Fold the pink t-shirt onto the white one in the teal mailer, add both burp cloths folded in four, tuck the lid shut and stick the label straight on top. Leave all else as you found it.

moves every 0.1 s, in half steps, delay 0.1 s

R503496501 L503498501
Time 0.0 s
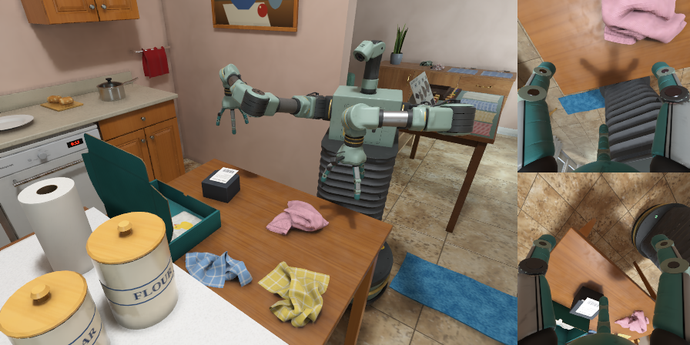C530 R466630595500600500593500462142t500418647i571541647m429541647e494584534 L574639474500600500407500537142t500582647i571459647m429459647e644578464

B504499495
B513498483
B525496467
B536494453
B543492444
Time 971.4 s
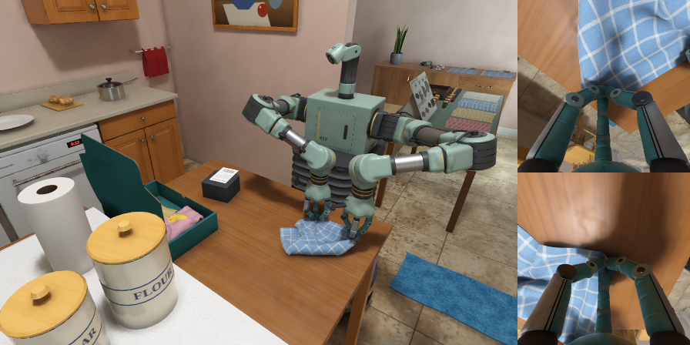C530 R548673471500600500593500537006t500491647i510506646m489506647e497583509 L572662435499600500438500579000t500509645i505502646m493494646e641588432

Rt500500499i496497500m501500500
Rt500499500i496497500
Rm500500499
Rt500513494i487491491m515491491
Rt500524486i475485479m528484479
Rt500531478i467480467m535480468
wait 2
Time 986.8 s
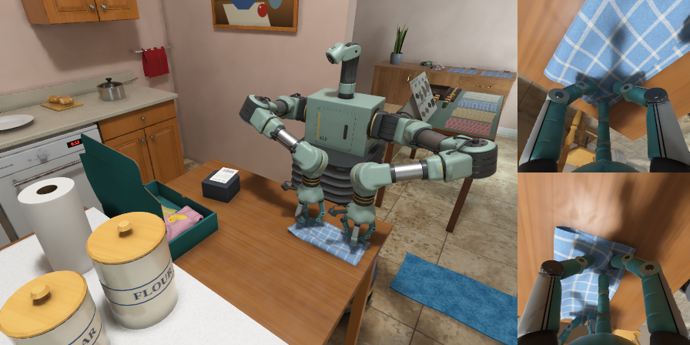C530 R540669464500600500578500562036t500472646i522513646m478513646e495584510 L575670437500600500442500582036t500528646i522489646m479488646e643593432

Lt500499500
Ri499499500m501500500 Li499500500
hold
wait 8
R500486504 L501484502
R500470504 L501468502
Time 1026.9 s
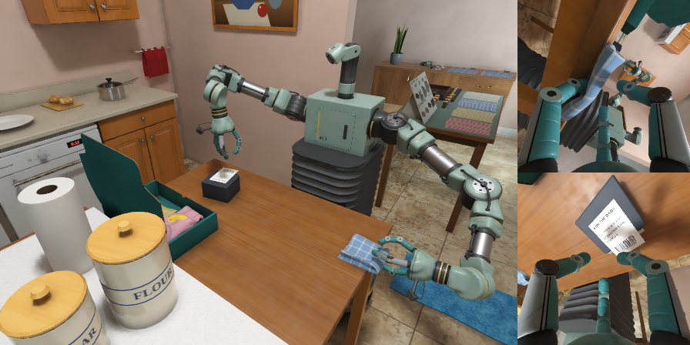C530 R466631521514598489514509599045t500469646i526515647m474516646e456574598 L589668420422512561442450435045t500529647i526485647m472484647e664627440

L495488507t500495500i495503500m504502500
L495490507t500495500i495503500m504502500
L495494507t500495500i495503500m504502500
L493496508t500495500i495503500m504503500
L493498508t500495500i495503499m504503500
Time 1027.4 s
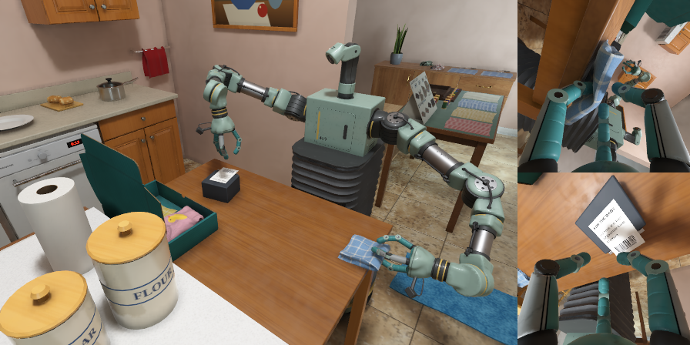C530 R466631521514598489514509599045t500469646i526515647m474516646e456574598 L588666421422512561442450435030t500522647i519489647m478487647e665626440

L493498508t500495500i495503499m504503500
L495500507t500495500i495503500m504502500
Lt500495500i496502500m504502500
L497500504t500495500i496502500m505502500
L497500504t500495500i495503500m505502500
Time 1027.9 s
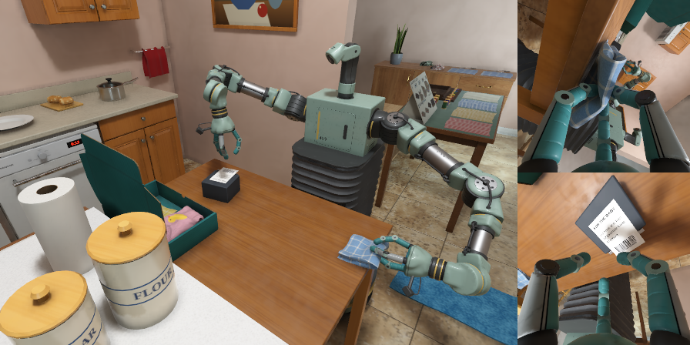C530 R466631521514598489514509599045t500469646i526515647m474516646e456574598 L587666422422512561442450435014t500513647i512493647m484491647e665626440

L497500504t500495500i495503500m505503500
L499500503t500495500i495503500m505503500
Lt500494500i494504499m505503500
Lt500493499i493504498m505503499
Lt500497498i497503498m506504499
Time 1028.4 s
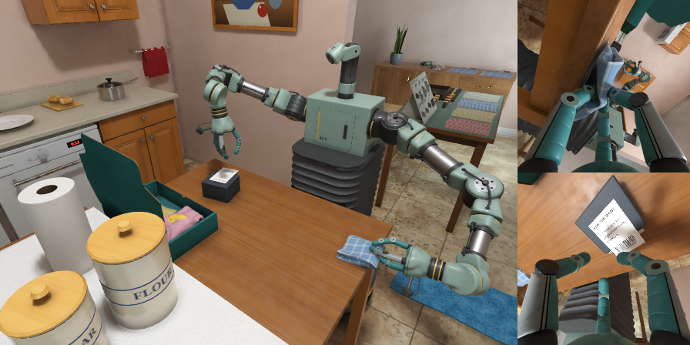C530 R466631521514598489514509599045t500469646i526515647m474516646e456574598 L586667422422512561442450435006t500509648i509494649m489493648e665627440

Lm507504499
Lt500498498m507504498
Lm508505498
Lt500497498i495503497m505503497
Lt500486492i480511487m519511487
Lt500475484i468518474m531517474
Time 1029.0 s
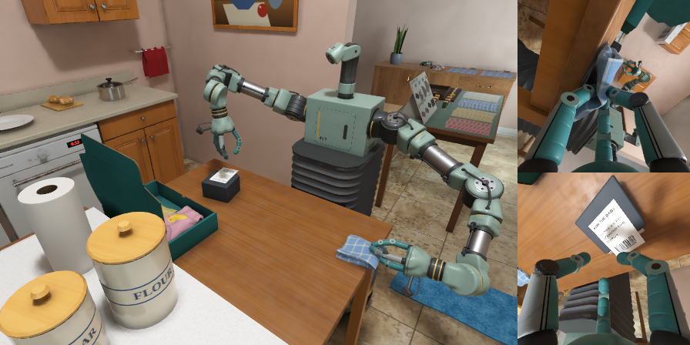C530 R466631521514598489514509599045t500469646i526515647m474516646e456574598 L586667422422512561442450435004t500509648i510495649m492496649e665627440

Lt500468477i461522462m538521462
Li462521463m537521463
hold
Li462521464
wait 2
L498492505497500495500
L496484506493500490500
L493474508487500482500
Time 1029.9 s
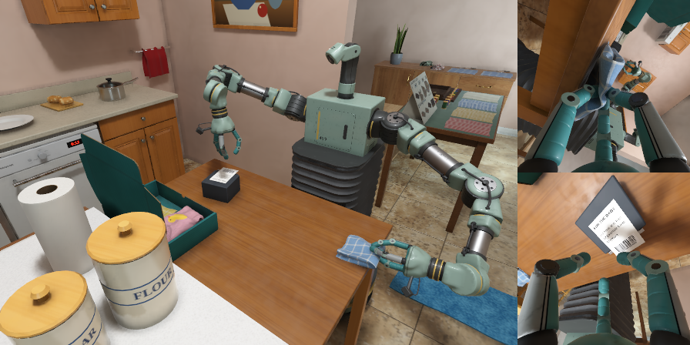C530 R466631521514598489514509599045t500469646i526515647m474516646e456574598 L586667422422513561442451435001t500508647i509496648m493496648e665626440

L491466509481500476500
L487460511477500471500
L486458512476500470500
L486456512477500467500
L486456512477498467500
